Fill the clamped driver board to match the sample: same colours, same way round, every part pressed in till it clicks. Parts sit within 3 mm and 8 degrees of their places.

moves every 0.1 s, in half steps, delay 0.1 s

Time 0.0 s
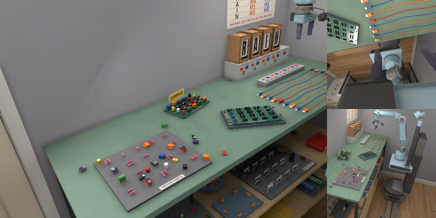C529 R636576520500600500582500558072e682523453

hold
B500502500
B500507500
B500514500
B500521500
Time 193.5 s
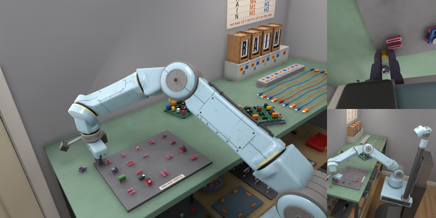C529 R433644425500600499555499417013e509568409

R525446510500498500500
R548434525500496500500e550456507
R577444538498492500500e570452518
R597466547498490498500e582450520
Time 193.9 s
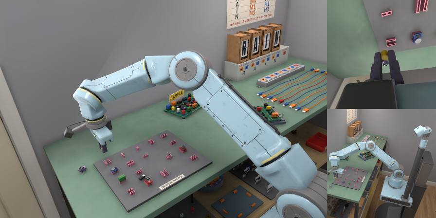C529 R440632429499600499557500418013e515561408

R610482554500488498500e588454519
R616492557500486500500e588460517
R612498554500486500500e585468515
R610500554500486498500e581472514
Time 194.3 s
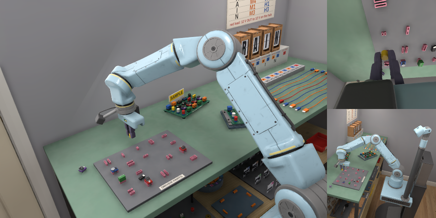C529 R464629441499600499565500424013e534551413

R610500554500486498500
R612500554500486500500
R612500554498486500500
R614500556498486498500e574492507
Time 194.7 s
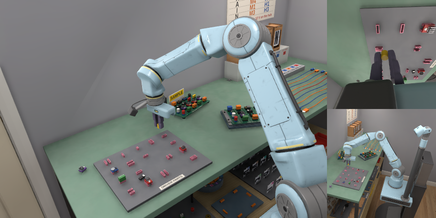C529 R488629453499600499573500432013e551545415

R612502556500486498500e572494506
R610500554500486500500e566494503
R610500554500486500500e564498503
R612502554500486500500e564502505
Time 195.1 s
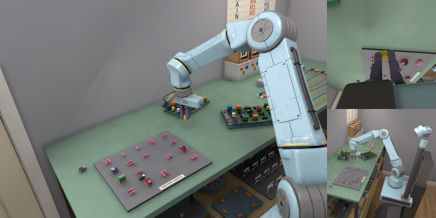C529 R510629464500600499579500439013e567544416

R612500554500486498500e562506505
R612500554500486498500
R612504554500486500500
R610506554500488500500
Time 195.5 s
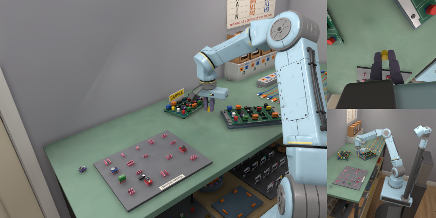C529 R538629478500600499586500450013e580545417

R603514550500490500500e552522515
R586520541500494500500e546524518
R556524528e528520515
R524524512e512514510
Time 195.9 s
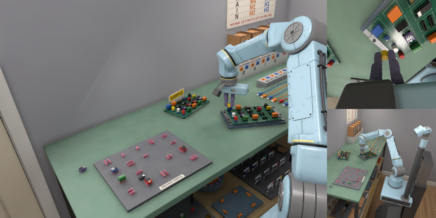C529 R558632488499600499589500455013e592549420

R507516505
hold
hold
R498498498500498498500
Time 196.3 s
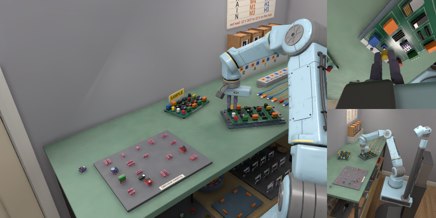C529 R560635489499600499589500455013e593551422

hold
R498500500500500500500
R500502500
R500508500
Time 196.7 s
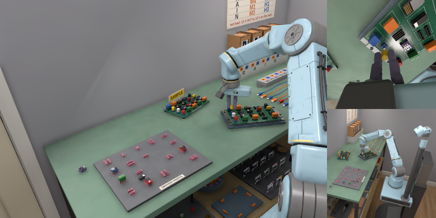C529 R560635489500600499590500456013e593551422

R500514498
R500516498
R500512500
R500516500
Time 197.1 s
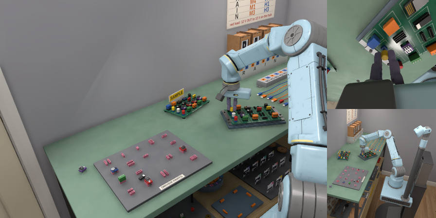C529 R560637489500600499590500456013e593552423

R500520500
R500518500
R500516500
R500516500
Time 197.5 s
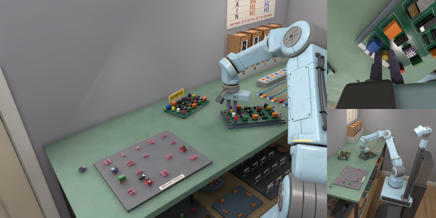C529 R560640489500600500590500456013e593553424

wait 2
R500508500
R500500500
hold
R500498500
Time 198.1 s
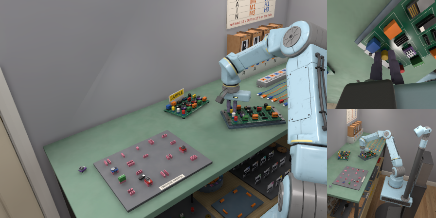C529 R560640489500600499590500455013e593553424

hold
hold
R500498500500500500510
R500498500500500500505
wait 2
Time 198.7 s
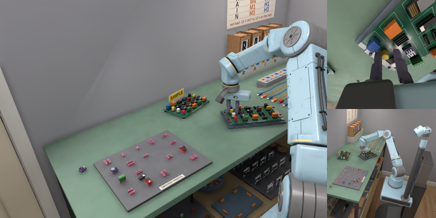C529 R560640489500600499590500456020e593553424

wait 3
R498500500
R498492502
R498478500
R488464486500496500505
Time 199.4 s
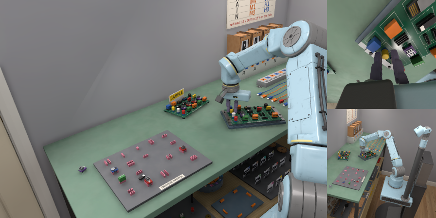C529 R560639489500600499590500455018e593553423

R468454464500494500500e491468468
R445458442500488500500e486460461
R430470423500478500500e479458458
R423484416500470500500e475462459
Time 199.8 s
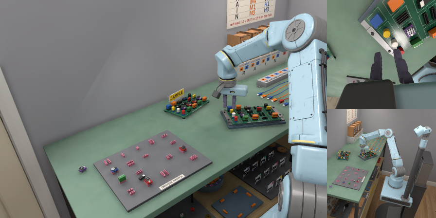C529 R553630482500600500592500460023e591546417

R420494411500468500500e472468463
R420498411500468500500e471474469
R420500413500468500500e470478472
R418500411498466500500e468482476
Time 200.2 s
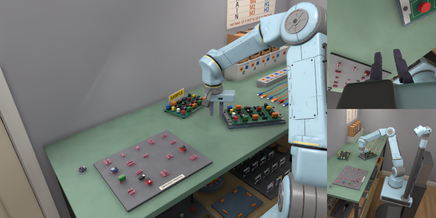C529 R536628463500600500598500482023e585539409

R418500411498466500500e465484480
R422500413500468502500e467486482
R420500411500468502500e464488486
R420500411500468500500e459494489
